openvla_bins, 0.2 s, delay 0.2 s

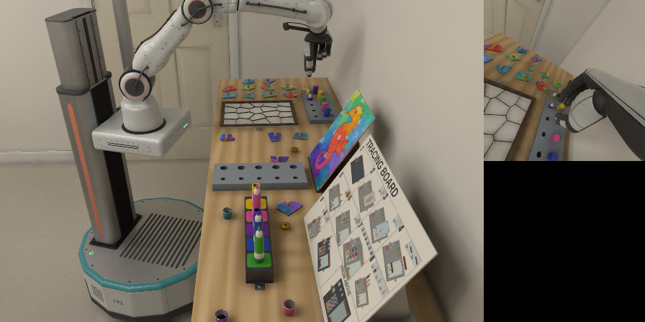R 272 -368 1734, 2 84 54, 18 -54 82, 29, tips 22 42 176, 34 92 178, 9 92 178, -14 57 94, -30 55 85. Base. Camera 766, -2 -86 -52

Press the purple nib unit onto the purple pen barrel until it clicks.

133 144 154 129 126 127 55 128 128 128 128 128 128 128 128 128 128 128 128 128 128 128 128 128 128
